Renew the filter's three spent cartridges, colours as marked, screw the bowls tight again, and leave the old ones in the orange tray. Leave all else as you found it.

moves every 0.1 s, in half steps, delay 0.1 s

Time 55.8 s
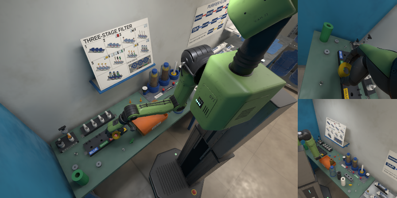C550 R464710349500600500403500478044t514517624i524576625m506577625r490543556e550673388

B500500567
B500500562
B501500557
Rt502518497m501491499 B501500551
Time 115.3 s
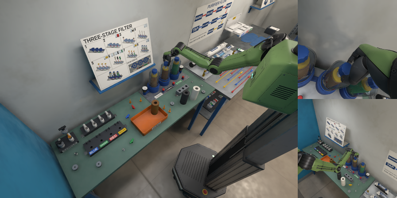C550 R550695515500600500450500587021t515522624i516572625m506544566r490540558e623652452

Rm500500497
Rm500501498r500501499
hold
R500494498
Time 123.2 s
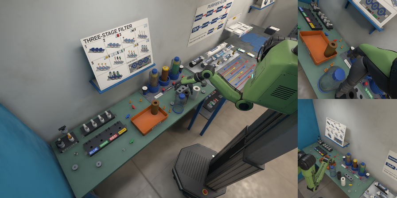C550 R574694435500600500407500537096t515491624i524604625m506605626r490540566e656674397

R478502576500524498500i500488500m500489500
R471504598500530500500t500502500i500498500m500497500
R468504607500532500500i500499500m500499500
R468502609500532500500t500505500i500499500m500498500
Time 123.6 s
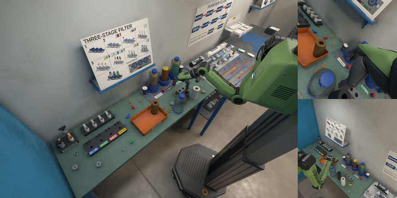C550 R569694452500600500416501554075t515503625i524593626m506593625r490540566e651673415

R468502609502532500500t500516499i499492500m500493499r500500498
R470502609502530502500t501526498i499487500m500488499r500500497
R470502609502528502500t500494500i500500499m500499500r500500501
R470502611502526500500i501505500r500500502
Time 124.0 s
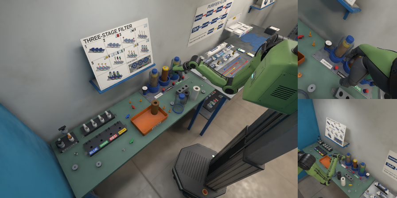C550 R562695474500600500430500571047t516522624i523583626m506584625r490540564e643669431

R468502611500524500500
R470502609500522500500i500502500
R470504607502518500500
R470504607502516500500
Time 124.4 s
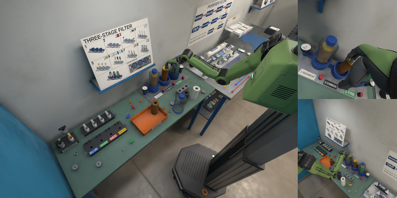C550 R555696497501600499443501582070t515504625i524590625m506589625r490540566e632660444

R475516592502512502500
R481530572
R491550541
R497562516502496500500
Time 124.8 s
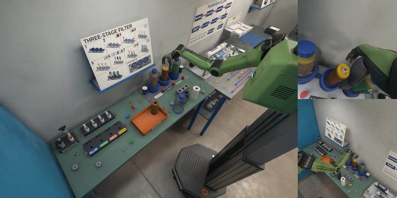C550 R550701514500600499449501586071t515504625i524590625m506589625r490540566e623652451

R502564502500494500500
R502554498500494500500
R500534498
hold
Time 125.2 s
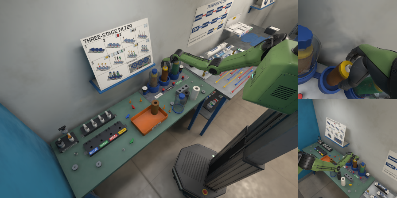C550 R550713515501600499446501584071t515504625i524590625m506589625r490540566e621652451

hold
Rt500502500i500497500m500497500
Rt500510500i500489500m500489500
Rt500511500i500488500m500488500
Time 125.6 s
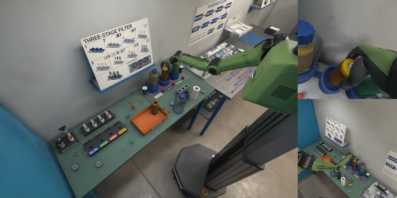C550 R550713515500600499446501584068t515505625i524588625m506588625r490540566e621652451

Rt500510500i500489500m500489500
Rt500508500i500495500m500501500
Rt500506499m500497499r500500499
Rt501518498i499493499m500491498r500500497
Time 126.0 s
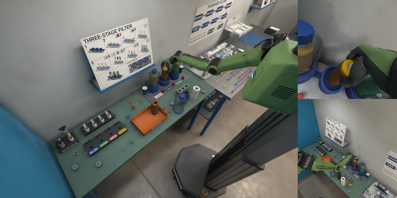C550 R550713515500600500446500584051t515513625i524579626m506580626r490540566e621652451

Rt502527495i498486498m500485496
Rt502527494r500500497
Rt502529493i499483497m500483496r500500497
Rr500500497
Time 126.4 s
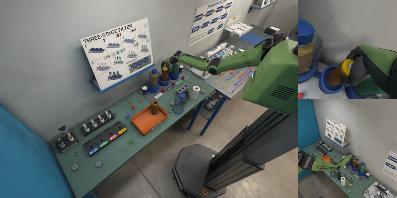C550 R550713515500600499446501584049t515515624i524578625m506579625r490540562e621652451

Rr500500497
Ri498484497r500500497
hold
R500486500r500501498
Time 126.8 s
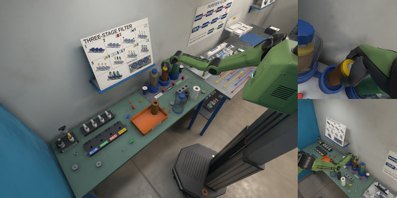C550 R550713515500600500446500584048t515514624i524577625m506578625r490540558e621652451

R500468500500502500500
R498450500500504500500
R500438498500504500500r500501499
R500418498500506500500
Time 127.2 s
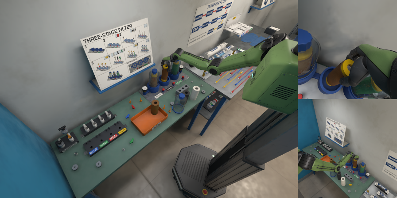C550 R550705515500600500448501585048t515514624i524577625m506578626r490542557e623652451

R500400500500508500500
R498386500500508500500r499501499
R498384500500508500500
R497396492
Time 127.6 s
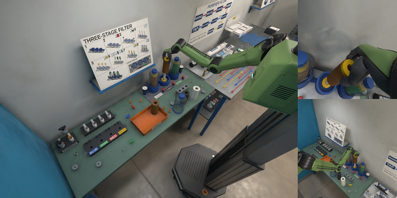C550 R550683515500600500453500588048t515514624i524577625m506578626r489543556e622650454

R497418480
R492444450500492500500
R488470419500480500500
R484494395500472500500
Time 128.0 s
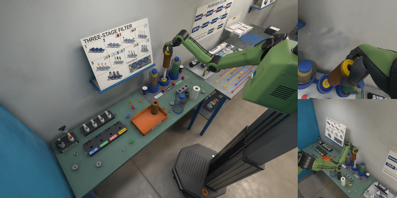C550 R549670506500600500448500585048t515514624i524577625m506578626r489543556e621651452

R484508387500468500500
R482528389500466500500
R482544395498464500500
R482556399498466500500
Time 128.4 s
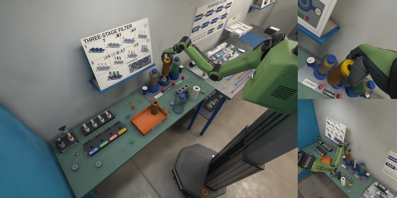C550 R545676484500600500429500570048t515514624i524577625m506578626r489543556e623660439

R485562403498466500500
R486556419500472500500
R489542437500478500500
R493524462500488500500
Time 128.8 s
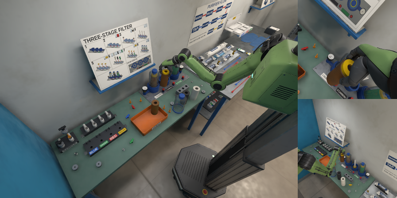C550 R543687467500600500416500554048t515514624i524577625m506578626r489543556e625666426

hold
hold
R500498500500500500500
hold
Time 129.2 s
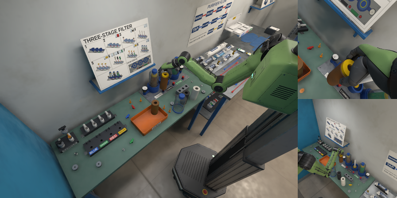C550 R542689465500600500415500553048t515514624i524577625m506578626r489543556e626666424

B501500506
B503500518
R498498498 B505500534
B506500549
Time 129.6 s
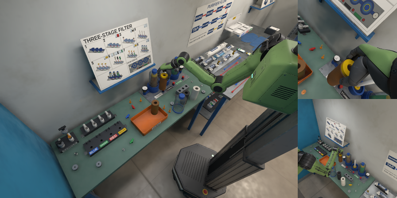C550 R537688460500600500412500548048t515514624i524577625m506578626r489543556e622666423

B508500561
R498498496 B509501569
B510501574
B510501575
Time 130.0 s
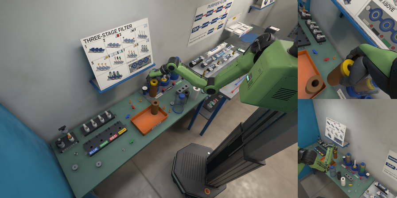C550 R516689437500600500405500530048t515514624i524577625m506578626r489543556e606666418

B510501572
R500498500500500500500 B510501566
B509500558
B507500547
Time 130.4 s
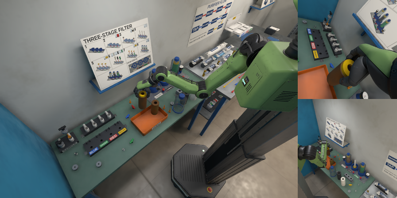C550 R499689411500600500401500511048t515514624i524577625m506578626r489543556e591666409

B504500533
R504496502 B502500517
hold
R504496504
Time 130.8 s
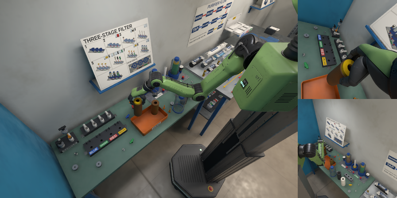C550 R495688401500600500400500505048t515514624i524577625m506578626r489543556e587666406

R502498502
hold
hold
R500498498500500500500
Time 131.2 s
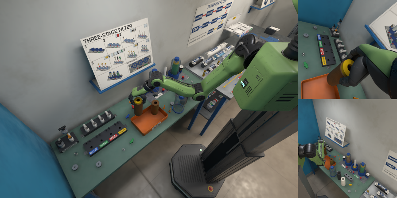C550 R495689402500600500400500505048t515514624i524577625m506578626r489543556e588666406

hold
hold
R502522500
R500548500
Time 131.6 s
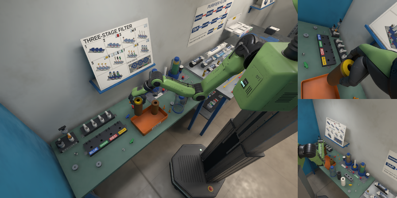C550 R495690402500600500400500505048t515514624i524577625m506578626r489543556e588666406

R502576500
R500590502
R502598502
R500594502
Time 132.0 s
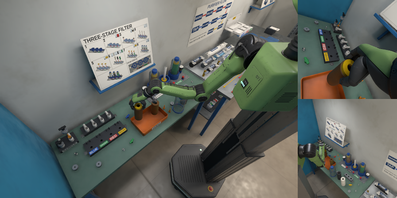C550 R495708402501600500400501505048t515514624i524577625m506578626r489543556e592668406

R502580500500498502500
R502562500
R500538500
R500522502500500500500
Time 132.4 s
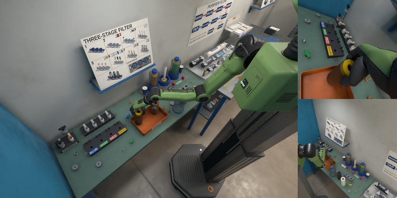C550 R495723402500600500400500504048t515514624i524577625m506578626r489543556e593668406

R500510500
hold
R502500500
hold
Rt502523496i498488498m500488497
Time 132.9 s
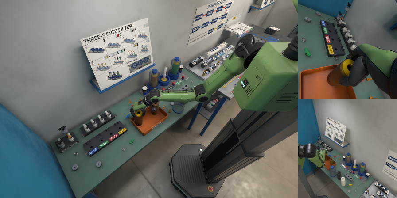C550 R495724402500600500400500504048t515514624i524577625m506578626r489543556e593668406

Rt501508499i499496499m500496499
Rt500499500i500501500m500501500
R500502500t500498500i500502500m500502500
Rt500497500i500503500m500503500
Rt500496500i500504500m500504500
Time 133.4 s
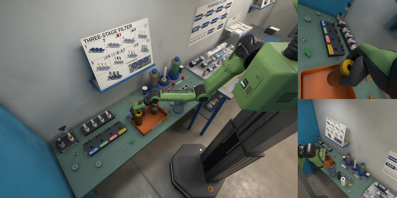C550 R495724402500600500400500504053t516512624i524580625m506580626r489543556e592668406

Rt499493500i500508500m500508500r500498504
Rt499495500i500506500m500505500r500499505
Rt499498500r501499505
Rr501499506
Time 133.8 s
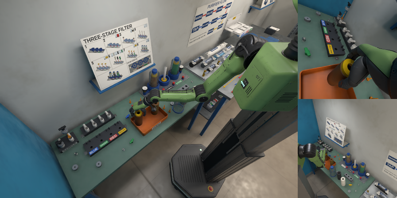C550 R495724402500600500400500504066t515506625i524587625m506587626r489542560e592668406

R500496500t500501500
R500486500r500499504
R502476500
R502472500
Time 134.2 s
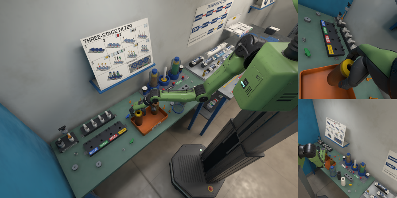C550 R495722402500600500400500504066t515506625i524587625m506587626r490540566e593668406

R502474500
R500482498
hold
hold
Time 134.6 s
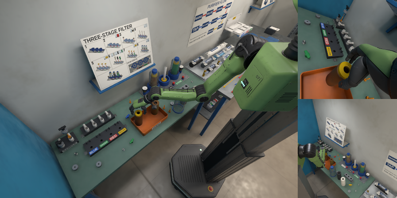C550 R496718402500600500400500504066t515506625i524587625m506587626r490540566e593668406

R500500500t500504500i500496500m500496500
Rt500512500i500488500m500488500
Ri500488500m500488500
Rt500501500i499499500m500499500
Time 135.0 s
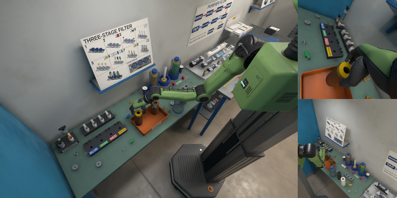C550 R496718402500600500400500504047t515515625i524577626m506578626r490540566e593668406

Rt500506499i499499500m500497499r500500499
Rt501513498i499495499m500494498r500500497
Rt501518497i499491499m500491498
Rm500491498r500500497
Rt501516498i500491499m500489498r500500497
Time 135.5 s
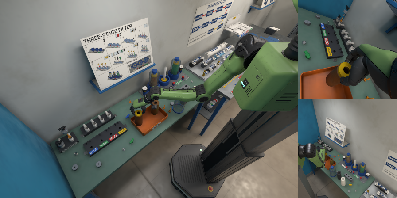C550 R496718402500600500400500504045t515518624i523577625m506578625r490540563e593668406

Rt501516497
Rr500500497
R500496500t501517497
R502480502r500501497
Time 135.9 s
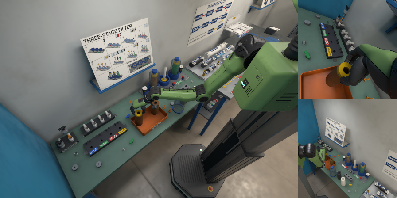C550 R496718402500600500400500504044t515517624i524576625m507577626r490540559e593668406

R508462503500502500500
R533454514500506500500
R562456525500510500500r500501498
R587464536500514500500
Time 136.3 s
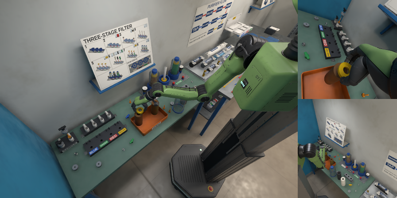C550 R502709405500600500400500508044t515517624i524576625m507577626r490541557e599670408

R597470543500516500500
R604474544500518498500
R604474544500520498500
R602474545500520498500
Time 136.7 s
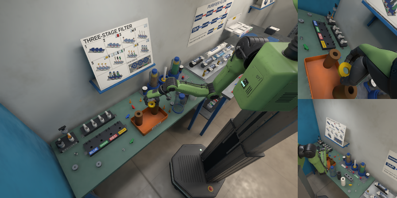C550 R523703414500600500402500521044t515517624i524576625m507577626r490542556e618673418

R597476543500520500500
R583480536500518500500
R562484525500512498500
R531492514500506498500
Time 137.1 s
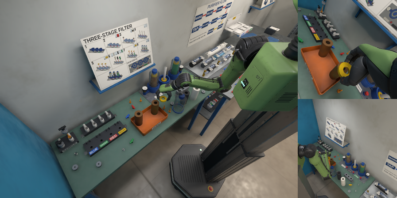C550 R541698422500600500406500533044t515517624i524576625m507577626r490542556e634669430

R508498503
hold
hold
R500500500500500500500 B500500499
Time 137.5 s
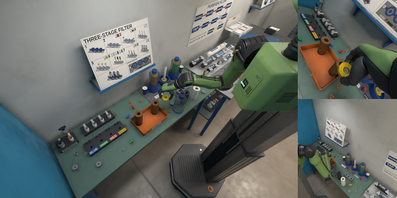C550 R542698422500600500406500534044t515517624i524576625m507577626r490542556e635668431

B499500492
B497500479
R502500502 B495500462
B493500448
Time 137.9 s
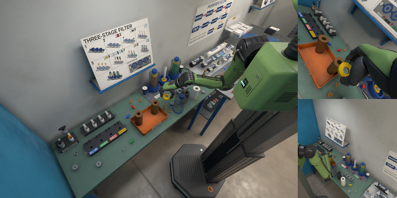C550 R546698428500600500408500539044t515517624i524576625m507577626r490542556e640668431

B491500437
B490501430
R502498500 B489501426
B489501426
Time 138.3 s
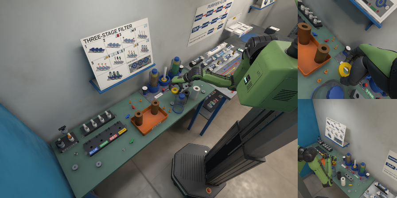C550 R566698445500600500417500556044t515517624i524576625m507577626r490542556e658668430

B490501429
B491501434
B492501444
B494500456
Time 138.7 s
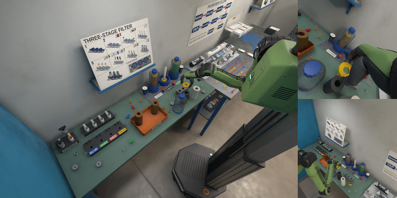C550 R588698458500600500430500571044t515517624i524576625m507577626r490542556e675668425

R498500500t502517497i498492499r500501500 B496500471
R496500500 B498500486
R494500500
hold
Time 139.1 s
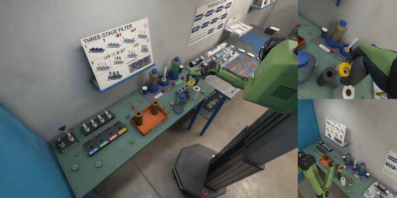C550 R594698461500600500434500575044t516517624i523576625m507577626r490543556e680668423

hold
hold
hold
R496518494500494500500
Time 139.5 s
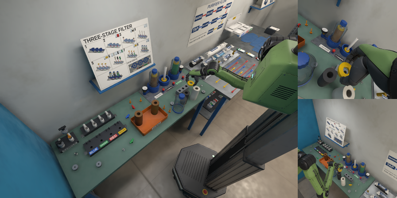C550 R593698461500600500434500575044t516517624i523576625m507577626r490543556e679668423

R487538487500488500500
R481558481500484500500
R480566479500482500500
R487564485500486500500
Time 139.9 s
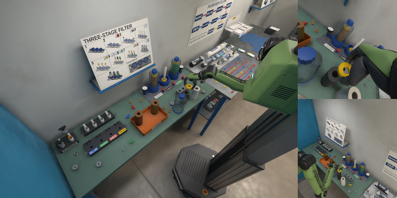C550 R590709457500600500426500568044t516517624i523576626m507576626r490543556e678670417

R493554492500492500500
R498540498t500517497
R500526498500498502500
R500512498
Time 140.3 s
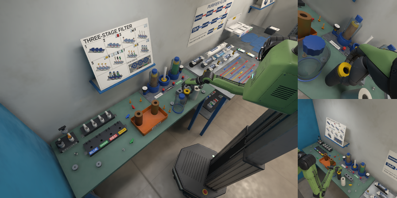C550 R589718456500600500424500564044t516517624i523576626m507577626r490543556e677671414

R500502498500500500500
hold
hold
Rt500513498i500494499m500493498
R500496500t500504500i500498500m500498500
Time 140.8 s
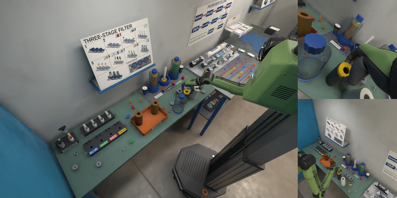C550 R589718456500600500424500564044t516517624i523576625m507577626r490543556e677671414

Rt500499500i500501500m500501500
R500500500t500498500i500502500m500502500
R500514500t500497500i500504500m500503500
R500528500500498500500t500496500i500504500m500504500
